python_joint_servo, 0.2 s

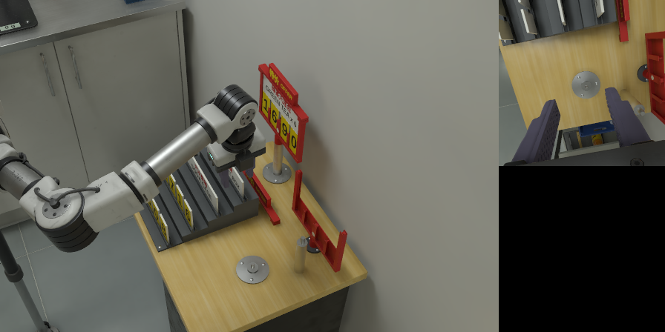R joints 61 97 -76 90 -78 99 -77, 766 -125 281, 3 11 -99, 95 31 7, 48. Torso joints 674. Camera 623 -1024 1288, 13 67 -73, 99 -17 1
arm.servo_j([1.069, 1.700, -1.321, 1.564, -1.356, 1.734, -1.347])
arm.gripper.move(0.048)
torso.move(0.674)

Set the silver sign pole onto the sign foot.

arm.servo_j([0.984, 1.684, -1.390, 1.395, -1.441, 1.724, -1.580])
